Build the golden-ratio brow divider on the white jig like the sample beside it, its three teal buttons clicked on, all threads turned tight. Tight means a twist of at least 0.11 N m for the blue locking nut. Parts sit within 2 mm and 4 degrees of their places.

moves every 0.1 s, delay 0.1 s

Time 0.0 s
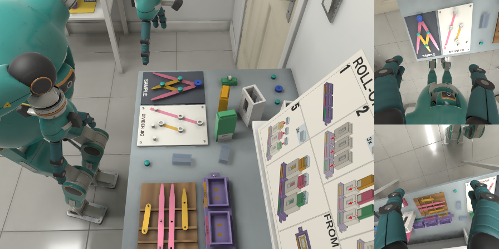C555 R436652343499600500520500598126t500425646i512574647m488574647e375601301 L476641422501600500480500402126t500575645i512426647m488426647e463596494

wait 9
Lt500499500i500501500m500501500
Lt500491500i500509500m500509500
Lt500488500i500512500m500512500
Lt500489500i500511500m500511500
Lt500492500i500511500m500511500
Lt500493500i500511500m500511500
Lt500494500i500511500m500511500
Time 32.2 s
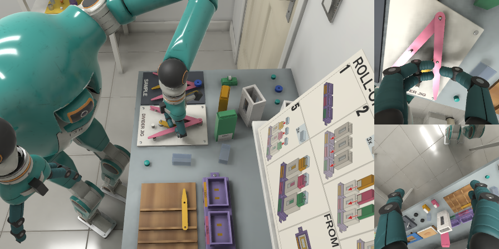C555 R429652311499600500550500587126t500425646i512574647m488574647e357601290 L490698388501600499538499408008t500513630i512488631m488488631e512614456

L500502500
L500502500
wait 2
Lt500495497i500503499m500503499
Lt500498499i500501500m500501500
Lt500501500i500499500m500499500
Lt500503500i500498500m500498500
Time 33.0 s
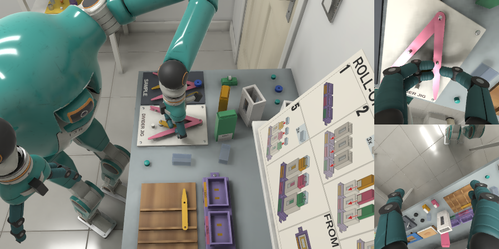C555 R429652311499600500550500587126t500425646i512574647m488574647e357601290 L490699388501600499538499408008t500513630i512488631m488488631e512615456

Lt500504500i500496500m500496500
Lt500503500
Li500498500
hold
L500498500
L500489500
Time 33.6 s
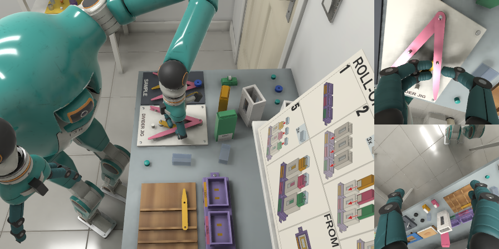C555 R429652311499600500550500587126t500425646i512574647m488574647e357601290 L490699388501600500538499408015t500517630i512485631m488485631e512615456

L500480498500504500500
L501479487500517499500e496490491
L503482474501531498500e497493476
L505487461501539498500e499501465
L506494454501540498500e498505458
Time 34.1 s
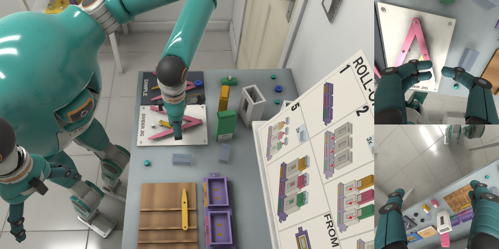C555 R429652311499600500550500587126t500425646i512574647m488574647e357601290 L491689381503600500507500400016t500517630i512485631m488484631e510611452

L506498450501541498500
L506499447501542498500
L507500446502542498500
L507500446502542497500
L506501448502541497500
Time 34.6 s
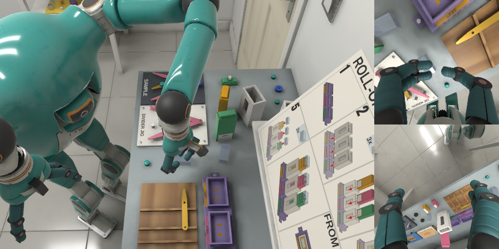C555 R429652311499600500550500587126t500425646i512574647m488574647e357601290 L495688352506600501434504425016t500517630i512485631m488484631e508617427

L506503451502540498500
L506505455502538498500
L505507461502535498500
L503511474501527498500
L502514487501518498500
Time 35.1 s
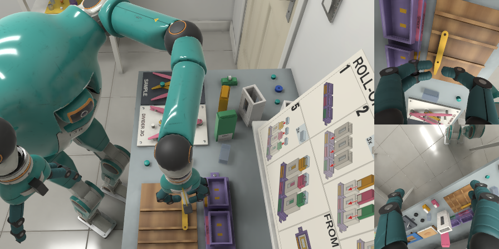C555 R429652311499600500550500587126t500425646i512574647m488574647e357601290 L497691328509600501401509486016t500517630i512485631m488484631e497626403

L502510495500509499500
L501504499
L500501500
L500501500
hold
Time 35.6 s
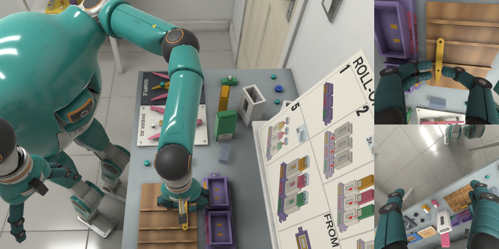C555 R429652311499600500550500587126t500425646i512574647m488574647e357601290 L498694326510599500401510497016t500517630i512485631m488484631e495630400

hold
hold
L498501500
L497503500
L498507501
L499510501
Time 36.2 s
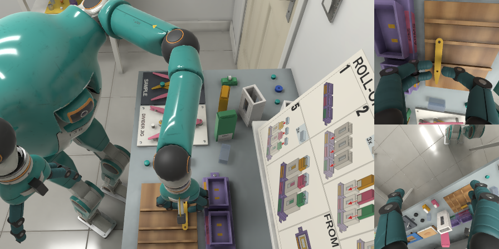C555 R429652311499600500550500587126t500425646i512574647m488574647e357601290 L497695326510599500401510497016t500517630i512485631m488484631e495630400

L500510500e499501498
L500509500
L500506500
L500505500
hold
